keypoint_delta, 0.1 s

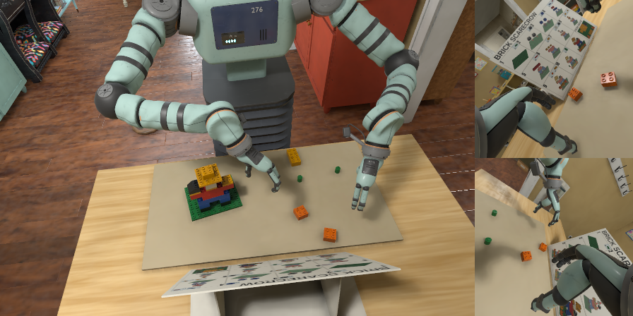R 15 645 493, 0 100 0, 84 0 -55, 68, tips 12 -2 104, 18 79 105, 3 80 105. L 269 699 473, 0 100 0, 34 0 94, 70, tips 13 2 105, 18 -80 105, 3 -80 105. Base. Camera 1594, -6 75 66, 100 8 0

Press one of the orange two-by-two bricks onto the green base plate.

R535527496512501507488501490t500500500i500500500m500500500 L500500500t500500500i500501500m500500500 B500500500
